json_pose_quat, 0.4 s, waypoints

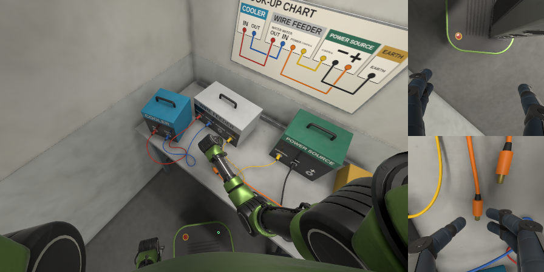R 541 -112 930, 9 7 -99, -65 76 0, 31, tips 0 -24 146, 12 23 147, -12 24 146. L 31 224 746, -1 0 -100, -100 0 1, 126, tips 0 75 145, 12 -74 147, -12 -74 147. Base. Head -7 57. Camera 100 -8 1815, 54 -6 -84, -12 -99 0
{"right": {"position": [0.541, -0.112, 0.930], "rotation": [0.054, -0.345, 0.937, 0.017], "gripper": 0.031, "thumb": [0.000, -0.024, 0.146], "index": [0.012, 0.023, 0.147], "middle": [-0.012, 0.024, 0.146]}, "left": {"position": [0.031, 0.224, 0.746], "rotation": [0.006, 0.706, -0.708, -0.005], "gripper": 0.126, "thumb": [0.000, 0.075, 0.145], "index": [0.012, -0.074, 0.147], "middle": [-0.012, -0.074, 0.147]}, "base": [0.000, 0.000, 0.000], "head": [-0.119, 1.001]}

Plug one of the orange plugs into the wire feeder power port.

{"right": {"position": [0.553, -0.103, 0.930], "rotation": [0.065, -0.321, 0.945, 0.019], "gripper": 0.030, "index": [0.012, 0.023, 0.146], "middle": [-0.012, 0.023, 0.147]}, "left": {"position": [0.031, 0.225, 0.746]}}
